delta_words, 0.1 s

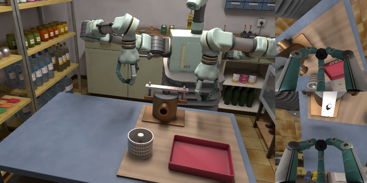R -26 398 913, 3 100 0, -58 1 -81, 28, tips 0 -23 145, 19 11 145, -18 10 145. L 283 428 833, -2 100 0, 97 2 -24, 27, tips 0 22 146, 18 -10 145, -19 -10 146. Base. Camera 1446, 1 44 90, 100 -3 0

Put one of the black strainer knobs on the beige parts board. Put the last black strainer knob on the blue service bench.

R left 9 down 40 away 2 cw 12 tipleft 1 close 16t500513494i484490492m516491492 L right 17 down 36 near 6 cw 13 close 15t500478489i478517485m525517483 B500500500
